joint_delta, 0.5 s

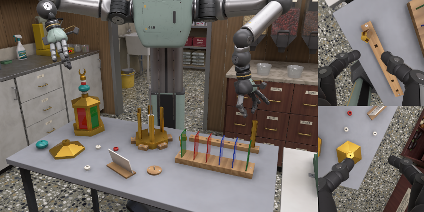R joints 129 75 -118 109 -71 20 111, 521 -358 1243, 26 35 -90, 91 22 35, 53, tips 0 -36 145, 23 103 129, 0 35 147, -23 103 129. L joints 105 61 -128 114 -69 -15 -88, 461 398 1027, 11 20 -97, 67 -74 -8, 32, tips 0 25 145, 23 -103 129, 0 -24 146, -23 -103 129. Torso joints 911. Base. Camera 1613 141 1489, -93 -10 -36, -10 99 -2

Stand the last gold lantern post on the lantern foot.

R502499501500498501501501t500500500i500500500m500500500r500500500 L442530540441512482442501t500501500i500499500m500500500r500500500 T498 B500500500
